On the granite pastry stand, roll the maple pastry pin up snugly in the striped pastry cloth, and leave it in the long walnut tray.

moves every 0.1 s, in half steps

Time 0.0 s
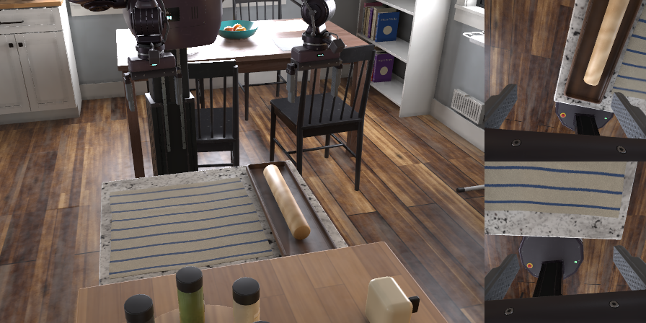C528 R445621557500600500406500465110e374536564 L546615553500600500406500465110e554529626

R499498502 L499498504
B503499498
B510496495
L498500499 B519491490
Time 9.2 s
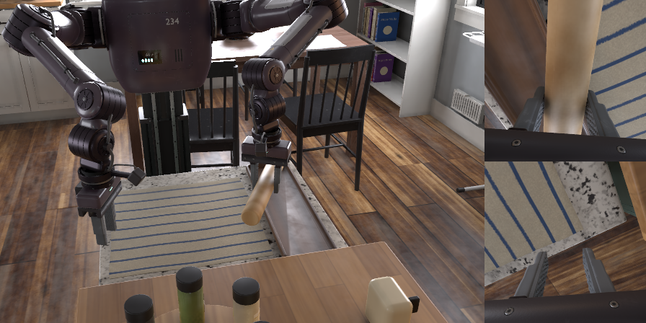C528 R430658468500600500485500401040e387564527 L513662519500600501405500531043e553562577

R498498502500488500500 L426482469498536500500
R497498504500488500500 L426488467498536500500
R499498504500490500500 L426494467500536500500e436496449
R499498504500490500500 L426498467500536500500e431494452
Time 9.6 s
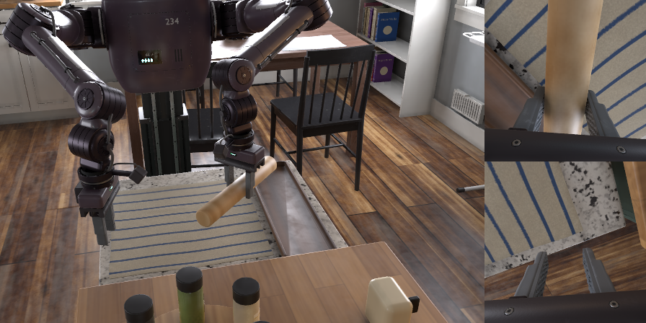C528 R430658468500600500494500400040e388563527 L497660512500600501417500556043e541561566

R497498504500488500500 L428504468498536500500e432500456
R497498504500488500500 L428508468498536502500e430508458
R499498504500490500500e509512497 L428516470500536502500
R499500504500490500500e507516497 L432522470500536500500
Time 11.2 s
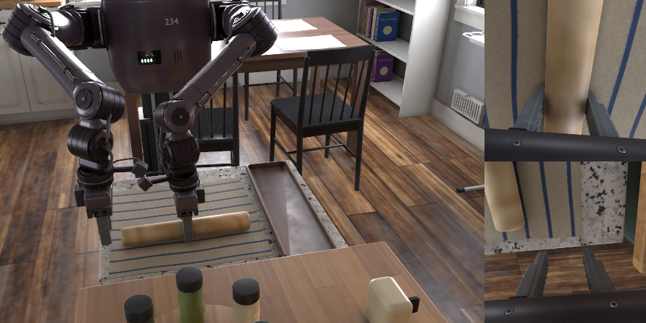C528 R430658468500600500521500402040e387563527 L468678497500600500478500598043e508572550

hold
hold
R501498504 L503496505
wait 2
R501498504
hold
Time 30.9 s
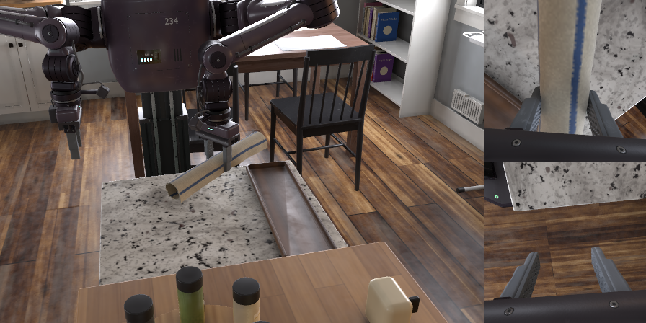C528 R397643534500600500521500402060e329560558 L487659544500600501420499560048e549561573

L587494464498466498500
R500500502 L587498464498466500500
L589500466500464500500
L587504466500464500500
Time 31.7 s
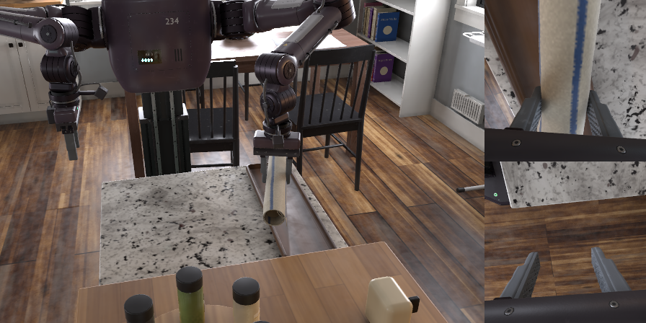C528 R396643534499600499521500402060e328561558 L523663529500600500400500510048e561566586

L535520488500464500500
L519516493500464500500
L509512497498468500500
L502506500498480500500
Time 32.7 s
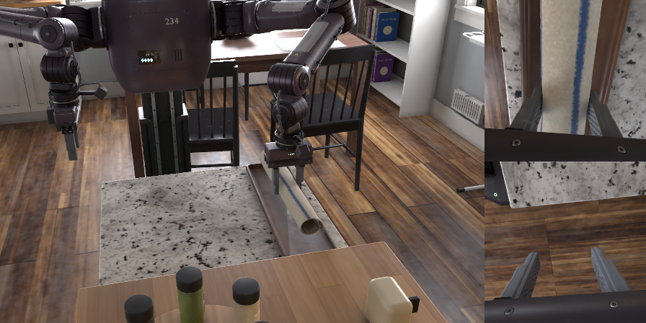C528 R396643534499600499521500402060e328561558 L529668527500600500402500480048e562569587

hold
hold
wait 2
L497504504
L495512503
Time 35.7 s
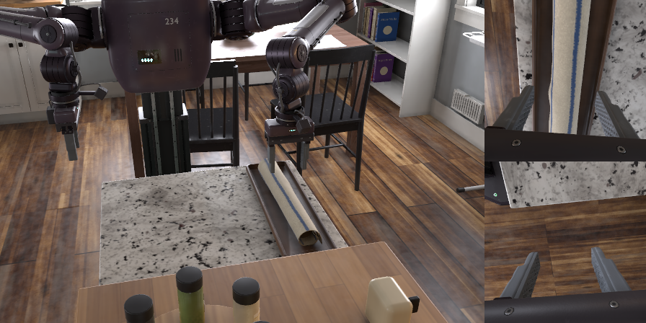C528 R396643533499600499521500402060e329561558 L529650529500600500402500481071e563563591

L517422533500500500505e504458537
L515446531e505474531
L510470524e501480520
L506486513e497488506
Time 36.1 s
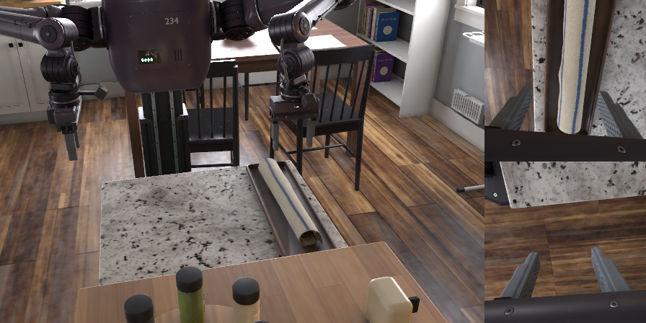C528 R396643533499600499521500402060e329561557 L532640535500600500402500481075e564556600

hold
hold
hold
hold
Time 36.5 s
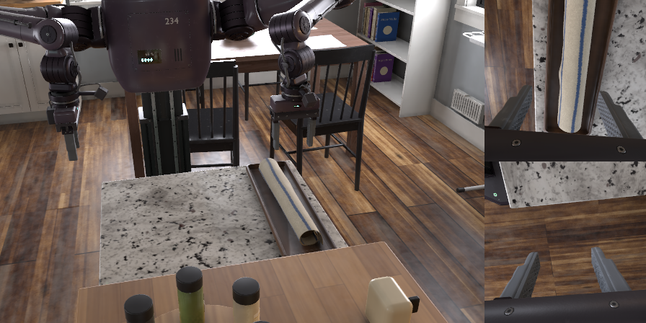C528 R396643533499600499521500402060e329561557 L532640535500600500402500481075e564556600

hold
hold
hold
hold
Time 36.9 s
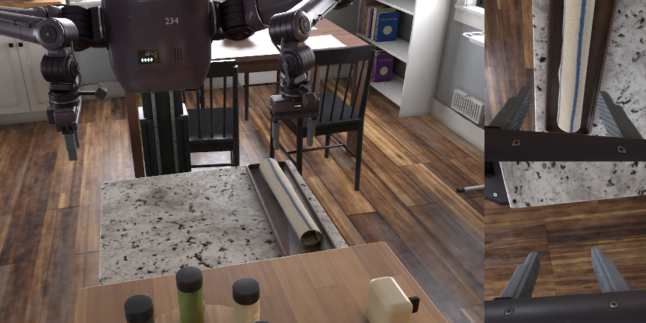C528 R396643533499600499521499402060e329561557 L532640535500600500402500481075e564556600

hold
hold
hold
hold
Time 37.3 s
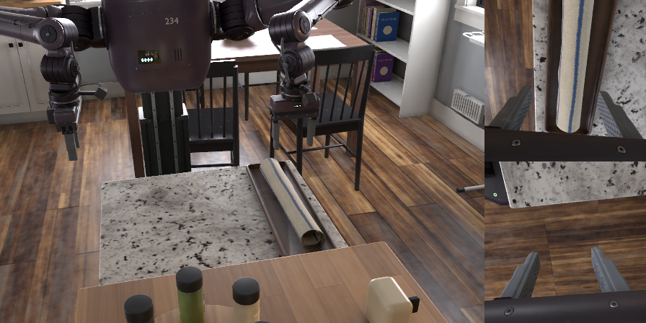C528 R396643533499600499521500402060e329561557 L532640535500600500402500481075e564556600

hold
hold
hold
hold
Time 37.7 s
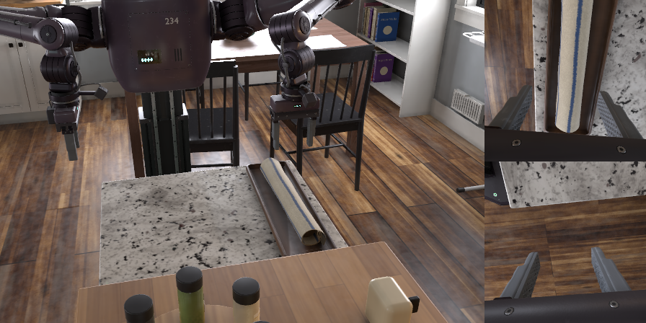C528 R396643533499600499521500402060e329561557 L532640535500600500402500481075e564556600

hold
hold
hold
hold
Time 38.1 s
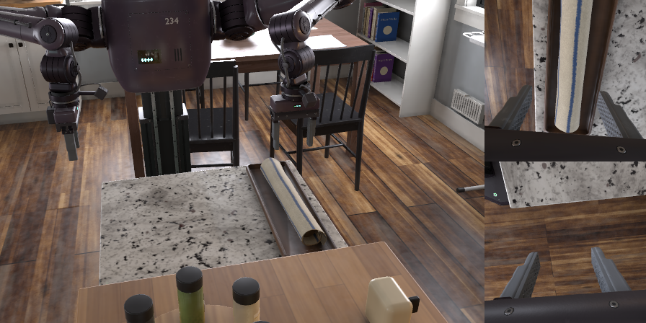C528 R396643533499600499521500402060e329561557 L532640535500600500402500481075e564556600

hold
hold
hold
hold
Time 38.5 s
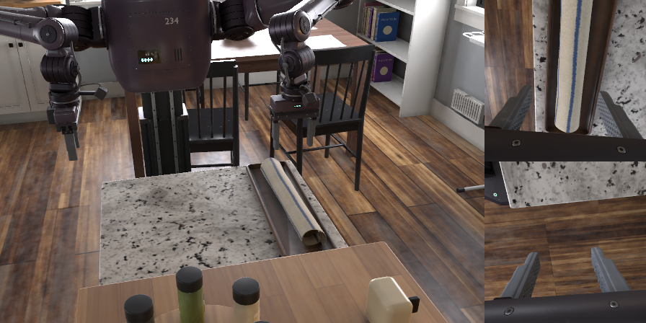C528 R396643533499600499521500402060e329561557 L532640535500600500402500481075e564556600

hold
hold
hold
hold
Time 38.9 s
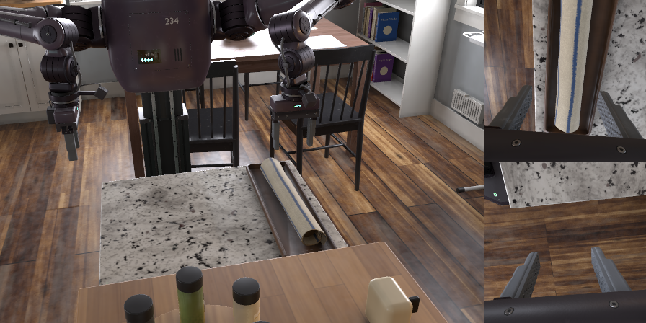C528 R396643533499600499521500402060e329561557 L532640535500600500402500481075e564556600

done
